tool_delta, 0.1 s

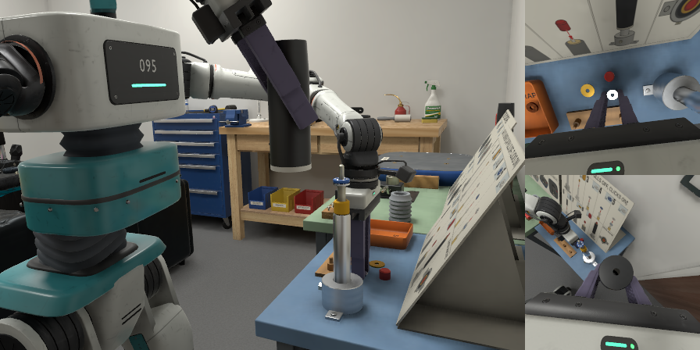R 40 36 522, 49 87 9, 18 0 -98, 49. L 174 355 778, 0 100 0, -45 0 -89, 25. Base. Camera 1167, -1 20 98, 100 4 0

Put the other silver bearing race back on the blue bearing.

R500500499500500500490 L500500482500500500475 B500500500
